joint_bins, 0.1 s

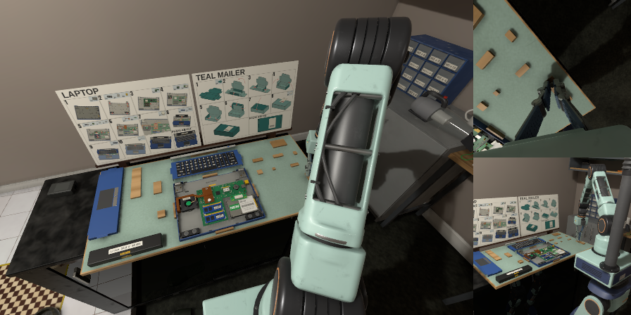R joints 28 42 -9 98 9 40 -18, 457 -292 45, 0 -1 -100, -38 -92 1, 10. Torso joints 408. Base. Camera -2 117 685, 68 -16 -72, -23 -97 0

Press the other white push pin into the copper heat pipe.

128 127 128 128 128 129 128 0 128 128 128 128
